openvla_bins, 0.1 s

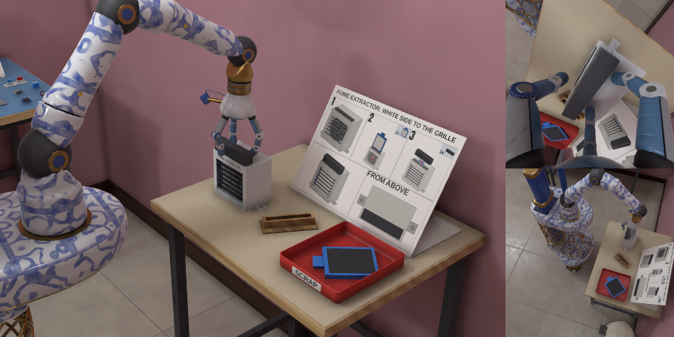R -44 -54 1817, -7 90 43, 77 -22 60, 72, tips 0 -44 146, 38 23 146, -38 23 147. Base. Camera 1736, 0 -88 -47

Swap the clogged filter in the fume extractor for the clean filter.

128 117 122 128 128 128 146 128 125 128 131 129 128 125 129 128 128 128 128
